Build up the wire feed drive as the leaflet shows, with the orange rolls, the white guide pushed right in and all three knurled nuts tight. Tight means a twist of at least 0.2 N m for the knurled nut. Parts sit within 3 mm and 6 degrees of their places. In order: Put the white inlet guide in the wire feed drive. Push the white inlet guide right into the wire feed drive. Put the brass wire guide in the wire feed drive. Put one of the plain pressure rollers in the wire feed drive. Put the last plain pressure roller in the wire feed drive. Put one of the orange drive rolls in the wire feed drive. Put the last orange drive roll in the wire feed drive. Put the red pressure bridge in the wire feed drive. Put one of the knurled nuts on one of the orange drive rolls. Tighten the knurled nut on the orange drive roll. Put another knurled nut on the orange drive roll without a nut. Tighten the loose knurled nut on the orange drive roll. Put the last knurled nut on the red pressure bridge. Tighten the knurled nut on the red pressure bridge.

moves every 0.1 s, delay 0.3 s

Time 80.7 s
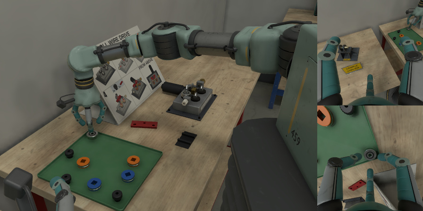C531 R438640453500600500482500598043t500470646i525514646m474515646e507564448 L452579302434547558546465581142t500582647i571459647m429459647e516574206

R502510499500527500500e493503492
R502510499500528500500
R502509499501527500500
R501508499501527500500
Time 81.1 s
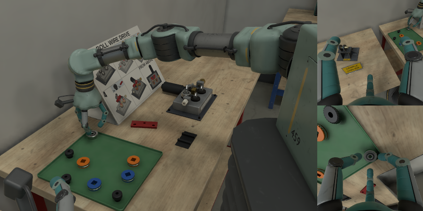C531 R438643453500600500510500600046t500469647i527516647m473515647e506565447 L452579302434547558546465581142t500582647i571459647m429459647e516574206

R502507499501526500500
R502506500500519500500
R502504499500512500500
R503502498
